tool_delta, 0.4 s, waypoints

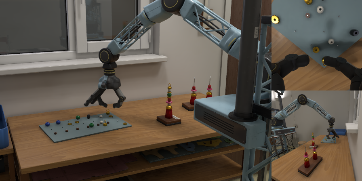R -137 565 1761, 0 100 -1, -95 0 32, 31, tips 0 -28 158, 30 124 157, 0 26 160, -30 119 162. Base. Camera 629, 0 26 97, 100 0 0

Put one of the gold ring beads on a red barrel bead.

R500499552500500500501t500500500i500500500m500500500r500506494 B500500500
